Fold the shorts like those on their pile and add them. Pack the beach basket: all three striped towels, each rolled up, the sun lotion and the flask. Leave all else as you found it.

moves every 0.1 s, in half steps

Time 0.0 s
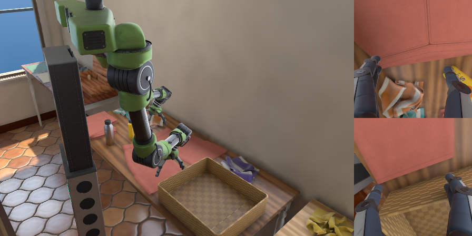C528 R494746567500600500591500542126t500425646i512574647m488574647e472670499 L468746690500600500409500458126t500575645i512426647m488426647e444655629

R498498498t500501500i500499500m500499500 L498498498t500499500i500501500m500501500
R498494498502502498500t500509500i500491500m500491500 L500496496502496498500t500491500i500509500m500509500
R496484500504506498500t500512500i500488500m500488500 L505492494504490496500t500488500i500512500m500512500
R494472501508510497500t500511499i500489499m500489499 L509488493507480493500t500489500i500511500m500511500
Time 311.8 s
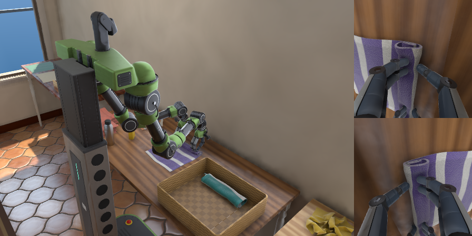C528 R536766646478596483427472438014t500485645i512516647m488516647e486714574 L510766675478596482573528562015t500515645i512484647m488483647e430714641

R493498493505500492500t500504500i500494499 L492498495505500492500t500496500i500505500m500506500
R493498493509500487500t500504501i500494500m500494500 L493498493509500489500t500495500i500505500m500506499
R493496493512500483500t500504500i500494500m500494500 L493496493514500485500t500495500i500506500m500507499
R493496493512500485500t500505500i500494500m500494500 L493496493514500485500t500495500i500506499m500507499
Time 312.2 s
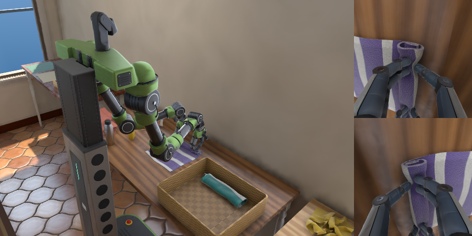C528 R535765645485598487425480437006t500489646i512511648m488512647e483716571 L509765675484598487575520563006t500511646i512488647m488488647e426716639

R494498495t500506499i500493499m500493499 Lt500495500i500507499m500507499
R496500498505500494500t500506500i500493499m500493499 Lt500495500i500506499m500506499
Rt500506500i500493499m500493499 Lt500494500i500506500m500506500
Rt500502499i500492499m500493499 L498502500t500498499i500507499m500506499
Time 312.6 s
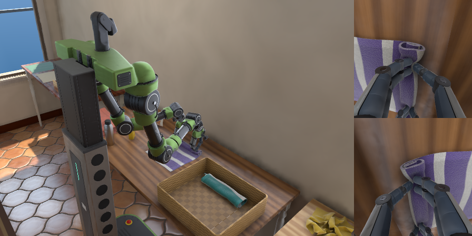C528 R535765645488599490424484437000t500491647i512509649m488509648e481718568 L509764674487599490575516564001t500509647i512490648m488491648e423717638

Rt500508496i500492496m500493497 Li500503499m500508499
Rt500518491i500484493m500486494 Lt500490496i500508497m500507497
R500502498t500526486i500479489m500480490 Lt500480491i500514493m500513493
Rt500527484i500477488m500480489 Lt500473485i500521489m500519489
Rm500481490 Lt500473484i500522489m500521489
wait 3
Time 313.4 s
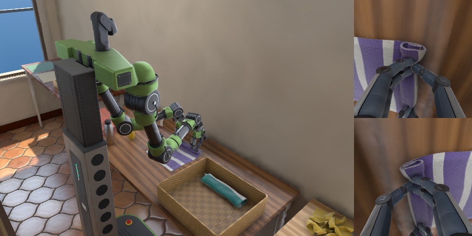C528 R535765645488599490424484437000t500493646i512508648m488505646e481718568 L509764674487599490575516564000t500507646i512492647m488492647e423717638

R498500498505500494500 L496498500505500494500
R496496498509500489500 L496496498509500489500
R494490495516500480500 L494490495516500480500
R493486493521500472500 L493486493523500472500
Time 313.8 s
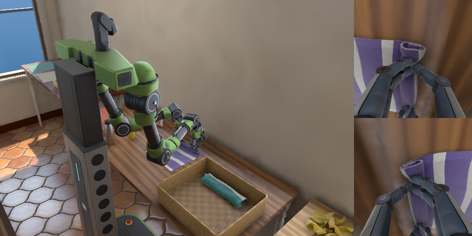C528 R535764645493600494424491436000t500493646i512508648m488504646e479719565 L509764674492599493576510564000t500507646i512492647m488493647e420718636

R491484491525500469500 L489484493527500469500
R489484489528500467500 L487484491528500467500
R487484489530500467500 L485484490528500467500
R485486486528500467500 L485486488528500467500
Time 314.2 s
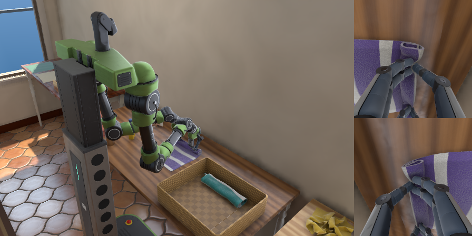C528 R534761644513599511424517437000t500493646i512507648m488504646e471722554 L508761673512599510575484564000t500507646i512492647m488493647e408722631

R483488486528500467500 L483488488530500467500
R482490484528500465500 L481490486530500467500
R482492484528500465500 L480492484528500467500
R480494482528500465500 L478494482528500467500
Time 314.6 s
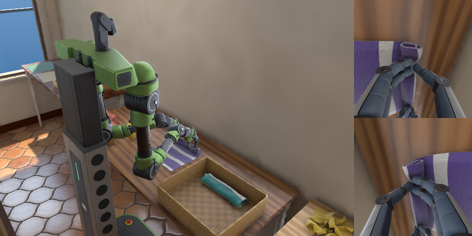C528 R532760642529593524429538441000t500493646i512507648m488504646e464723542 L506760672528593524571463560000t500507646i512492647m488493647e394723627

R476498479528500467500 L476496481528500467500
R474500477528500467500 L474500479528500467500
R470502475528500467500 L470502477528500467500
R469502473528498467500 L469502475528502467500
